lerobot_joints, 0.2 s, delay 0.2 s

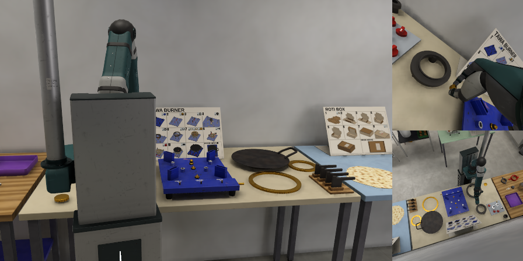R joints 19 26 135 -19 1, 486 -132 946, 1 0 -100, 94 -34 0, 4, tips 15 33 124, 16 58 126, 6 46 62. Torso joints 708. Base. Camera -1115 62 1464, 92 -29 -26, -29 -96 3
{"j1.pos": 19.2, "j2.pos": 26.4, "j3.pos": 135.3, "j4.pos": -18.9, "j5.pos": 0.6, "grip.pos": 4, "thumb_x.pos": 15.5, "thumb_y.pos": 32.9, "thumb_z.pos": 124.3, "index_x.pos": 15.9, "index_y.pos": 58.2, "index_z.pos": 125.6, "middle_x.pos": 6.1, "middle_y.pos": 45.6, "middle_z.pos": 62.4, "t1.pos": 708.1, "forward.pos": 0.0, "left.pos": 0.0, "turn_left.pos": 0.0}

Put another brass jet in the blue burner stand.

{"j1.pos": 32.4, "j2.pos": 25.5, "j3.pos": 136.9, "j4.pos": -19.4, "j5.pos": -0.1, "grip.pos": 0, "thumb_x.pos": 16.4, "thumb_y.pos": 41.0, "thumb_z.pos": 122.2, "index_x.pos": 17.0, "index_y.pos": 51.2, "index_z.pos": 122.9, "middle_x.pos": 6.0, "middle_y.pos": 45.6, "middle_z.pos": 62.2, "t1.pos": 708.1, "forward.pos": 0.0, "left.pos": 0.0, "turn_left.pos": 0.0}
